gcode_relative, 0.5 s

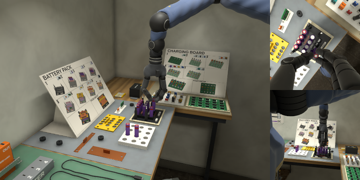R 653 -345 912, 1 0 -100, -88 -48 -1, 4, tips 0 -15 176, 15 11 178, -15 12 178. Base. Camera 459 615 1320, 27 -90 -35, -96 -30 1

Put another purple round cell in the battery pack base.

G91 G1 X5.0 Y2.7 Z-20.7 A-0.4 B0.3 C0.0 S0.0
